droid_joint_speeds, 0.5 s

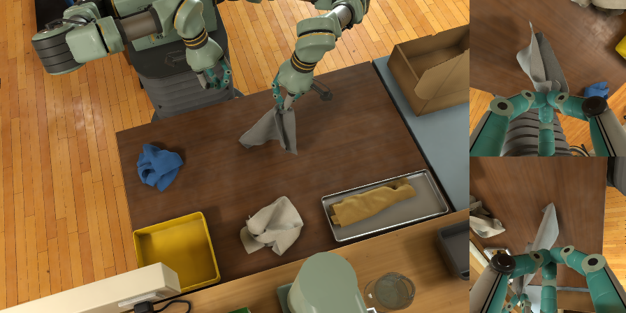R joints 124 9 -89 111 136 -92 -7, 376 78 1073, 23 18 -96, -73 68 -5, 0, tips 0 -3 143, 6 6 145, -7 6 146. L joints 105 49 -77 97 155 -123 -110, 481 229 1061, 2 -28 -96, 89 -43 14, 1, tips 0 8 145, 5 -7 145, -7 -7 146. Torso joints 281. Base. Camera 1003 17 1953, -42 5 -91, 27 96 -7

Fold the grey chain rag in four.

[0.00, 0.00, 0.00, 0.00, 0.00, 0.00, 0.00, 1.00, 0.000, 0.000, 0.000, 0.000, 0.000, 0.000, 0.000, 0.000, 0.000, 0.00, 0.00, 0.00, 0.00, 0.00, 0.00, 0.00, 1.00, 0.000, 0.000, 0.000, 0.000, 0.000, 0.000, 0.000, 0.000, 0.000, 0.000, 0.000, 0.000, 0.000]
